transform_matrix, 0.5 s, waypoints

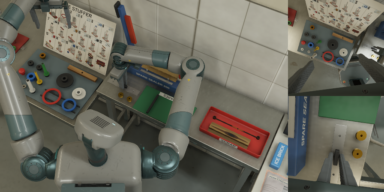R 599 -54 839, 0 0 -100, -87 50 0, 18. L 681 231 1192, 0 0 -100, 0 -100 0, 128. Base. Camera -488 -181 2447, 53 1 -85, 0 -100 -2
right matrix: -0.501 -0.865 -0.001 0.599 -0.866 0.501 0.000 -0.054 0.001 0.001 -1.000 0.839; gripper: 0.018
left matrix: 1.000 0.001 -0.002 0.681 0.001 -1.000 0.001 0.231 -0.002 -0.001 -1.000 1.192; gripper: 0.128
base: 0.000 0.000 0.000

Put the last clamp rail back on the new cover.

right matrix: -0.501 -0.865 -0.002 0.600 -0.865 0.501 -0.002 -0.059 0.003 0.000 -1.000 0.857; gripper: 0.000
left matrix: 1.000 0.001 -0.001 0.681 0.001 -1.000 0.002 0.231 -0.001 -0.002 -1.000 1.192
